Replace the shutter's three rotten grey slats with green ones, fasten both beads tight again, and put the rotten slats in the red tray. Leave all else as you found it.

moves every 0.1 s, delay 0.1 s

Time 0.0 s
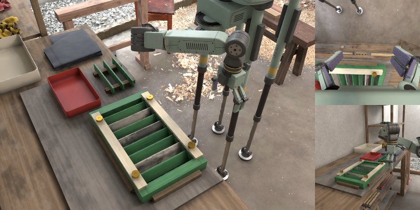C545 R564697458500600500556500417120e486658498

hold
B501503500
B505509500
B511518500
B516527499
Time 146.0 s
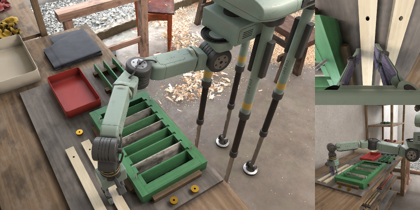C545 R464735381500600500415500447034e482676470

hold
hold
hold
hold
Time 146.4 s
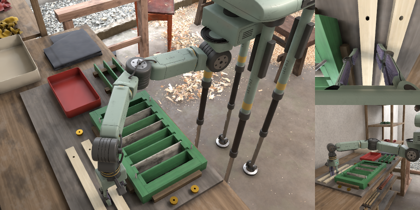C545 R464735381500600500415500447051e482676470

hold
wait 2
R500489500
R500477501
R500464505499503499500
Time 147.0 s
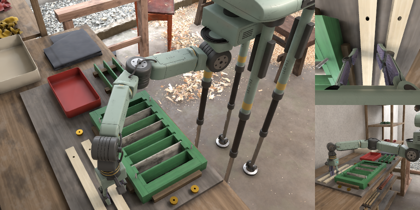C545 R464732381500600500415500447051e482675470

R499458512498507498471
R498459525496512497500
R497466537495518496500
R497479545494523494500
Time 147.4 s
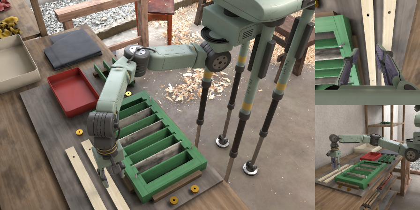C545 R464715389502600495409500459044e480667477

R497488550494526492500
R497496552495526491500
R497499553495526490500
R496501553495527489500
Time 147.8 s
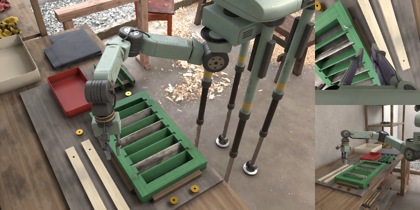C545 R462710407508599486401507490022e473664504

R496501554495527488500
R497501554496526488500
R497500553497526487500
R496500553497526486500
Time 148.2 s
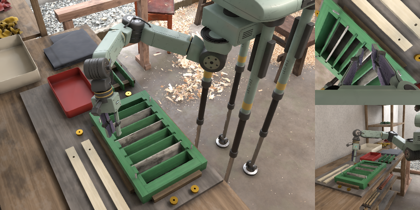C545 R461710433516595472408525532022e473667533

R496500553497525485500
R496501553498524485500
R497500551499523485500
R497500544499520486500
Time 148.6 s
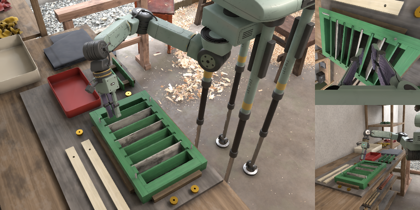C545 R459710456523589461433544560022e481672558

R498501536499516488500
R499504522500510492500
R500507509501504496500
R504517496
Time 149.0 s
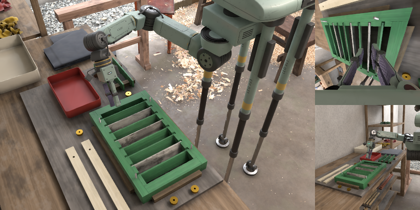C545 R458711469527585455454553571022e489676571

R507525489
R508524487500500500500
R506518490
R503509494
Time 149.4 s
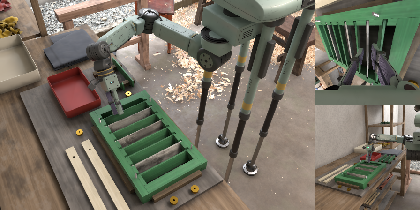C545 R461720465528585455455553572022e488679570

R501503498
hold
hold
hold
R502508496
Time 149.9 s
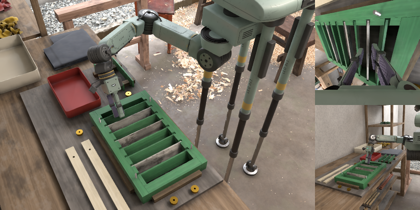C545 R461721464528585455455553572022e488680570

R505516493
R506518492
R505516493500500500479
R503509495
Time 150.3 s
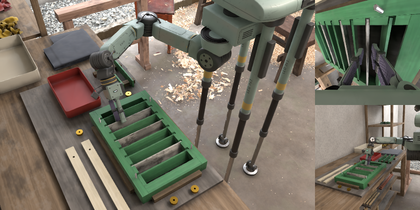C545 R463728461528585455455553572022e487682569

R501504498
hold
hold
R497493504
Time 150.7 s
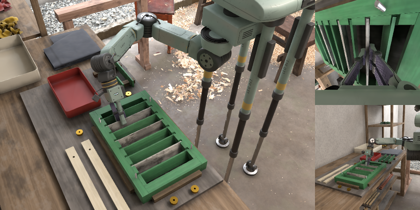C545 R464729460528585455455553572008e487683569

R495485508
R492475513
R490468516
R490465515500499500500
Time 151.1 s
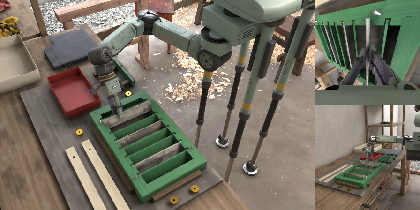C545 R461721464528585455455553572007e488681570

R489466512500496502500
R479471513501488508500
R467477516501479514500
R459486520502472518500
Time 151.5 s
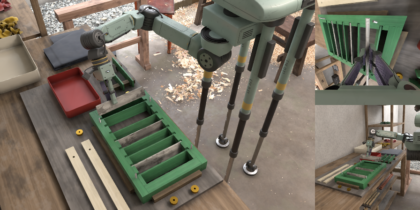C545 R453708470526587459442548566007e488674569

R456494522503469519500
R454498523504468518500
R453500524505467517500
R454501523506466516500
